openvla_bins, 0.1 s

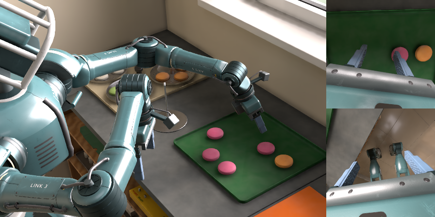R -45 125 1318, 9 83 55, -19 56 -81, 110. L 297 44 1683, 42 70 58, 28 51 -81, 64. Base. Camera 1824, -9 -83 -55

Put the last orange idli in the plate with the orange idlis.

128 128 128 128 128 128 255 136 137 114 128 134 133 149 128 128 128
